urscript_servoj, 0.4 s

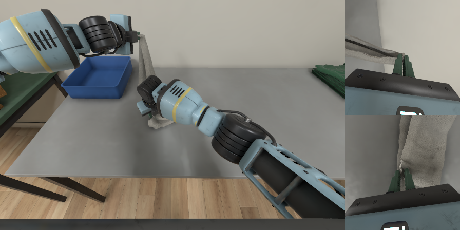R joints 94 -12 -69 47 48 -78 23, 622 98 32, 28 11 -95, 52 -85 6, 13. L joints 127 33 -98 82 -143 37 -22, 770 142 330, 92 -25 -30, 29 -8 95, 5. Torso joints 412. Base. Head 0 49. Camera 189 0 516, 66 0 -75, 0 -100 0
servoj([1.6415, -0.2025, -1.2116, 0.8192, 0.8367, -1.3563, 0.3939]) # right
rq_move(226) # right
servoj([2.2089, 0.5678, -1.7170, 1.4365, -2.5029, 0.6445, -0.3823]) # left
rq_move(244) # left
set_torso([0.412])
set_base([0.000, 0.000, 0.0000])
set_head([-0.0007, 0.8476])

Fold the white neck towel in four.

servoj([1.6446, -0.2041, -1.2095, 0.8210, 0.8368, -1.3608, 0.3959]) # right
servoj([2.2087, 0.5682, -1.7170, 1.4370, -2.5045, 0.6442, -0.3826]) # left
rq_move(255) # left
set_base([0.000, 0.000, 0.0001])
set_head([-0.0007, 0.8450])
